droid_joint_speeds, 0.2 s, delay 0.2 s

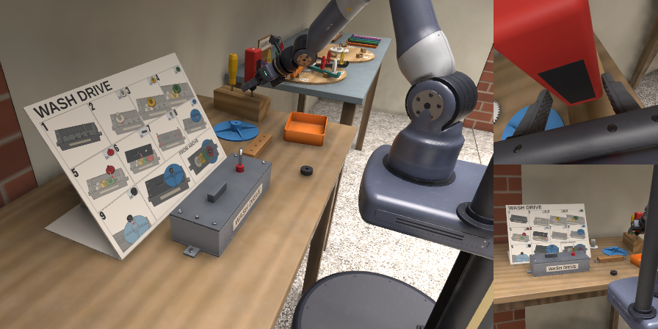R joints 26 39 101 131 17 -143, 590 -208 114, 77 -14 -62, -18 -98 0, 68. Torso joints 496. Base. Camera 154 855 493, 33 -79 -51, -91 -41 4

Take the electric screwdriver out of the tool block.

[0.00, -0.16, -0.14, -1.95, -0.19, 1.96, 0.38, 0.000, 0.000, 0.000, 0.00]
